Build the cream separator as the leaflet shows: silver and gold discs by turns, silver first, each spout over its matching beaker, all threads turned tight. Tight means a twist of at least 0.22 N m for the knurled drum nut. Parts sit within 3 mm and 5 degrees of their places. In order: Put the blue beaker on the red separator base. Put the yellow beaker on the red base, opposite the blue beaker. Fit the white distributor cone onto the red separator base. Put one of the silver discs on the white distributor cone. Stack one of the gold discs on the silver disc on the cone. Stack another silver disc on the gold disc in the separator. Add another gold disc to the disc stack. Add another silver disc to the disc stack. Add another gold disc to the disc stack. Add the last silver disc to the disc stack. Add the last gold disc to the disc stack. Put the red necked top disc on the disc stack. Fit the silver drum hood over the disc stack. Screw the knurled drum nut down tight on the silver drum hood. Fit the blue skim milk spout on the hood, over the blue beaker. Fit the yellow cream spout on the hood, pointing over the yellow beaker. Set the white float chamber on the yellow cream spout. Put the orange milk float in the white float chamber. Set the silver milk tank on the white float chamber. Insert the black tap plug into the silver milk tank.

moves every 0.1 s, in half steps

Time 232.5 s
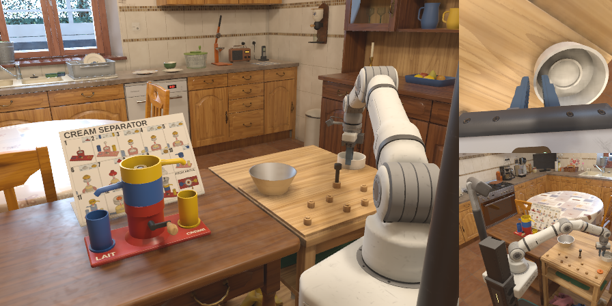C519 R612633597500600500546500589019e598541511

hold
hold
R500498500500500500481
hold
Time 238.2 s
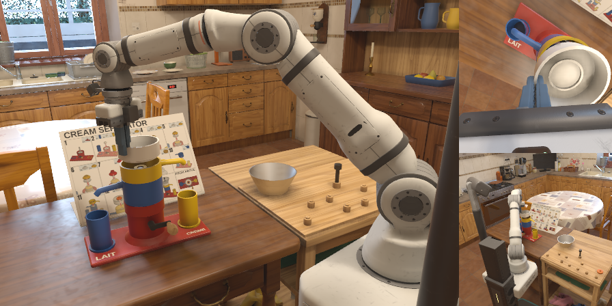C519 R432574473499600500546500589002e520504441

R497512511
R496516509
R499516504
R502514499502500499500
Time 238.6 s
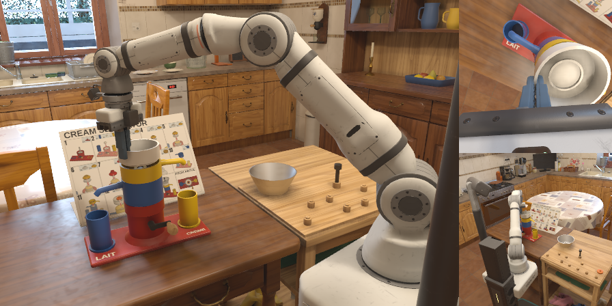C519 R431578475499600500546500589002e519505442

R502512499
R500512500
R500510500
R500506500
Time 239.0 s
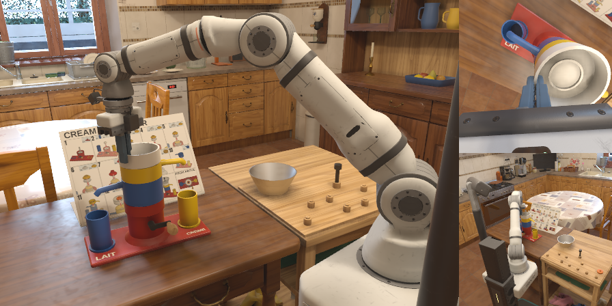C519 R431580475500600501546500589002e518506442

hold
hold
R500500500500500500512
hold
